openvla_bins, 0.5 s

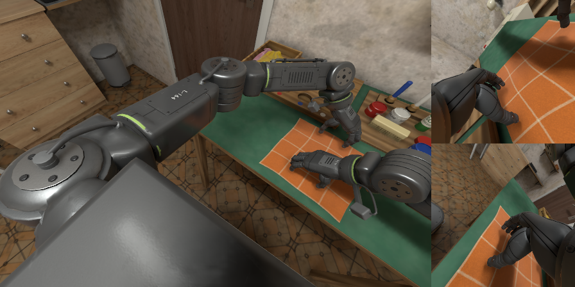R 249 90 475, 8 48 87, -73 -57 38, 64, tips 13 1 104, 18 77 105, 3 77 105, -10 78 102, -22 76 91. L 373 -19 543, 8 52 85, -72 -56 41, 64, tips 13 -1 104, 18 -77 106, 4 -77 105, -11 -77 102, -24 -79 90. Base. Head 34 57. Camera 1280, 0 -54 -84

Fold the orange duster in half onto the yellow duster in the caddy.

128 131 133 128 128 128 202 128 128 128 128 128 128 128 128 128 128 128 128 128 128 128 129 131 133 128 128 128 202 128 128 128 128 128 128 128 128 128 128 128 128 128 128 128 128 128 128 128 128
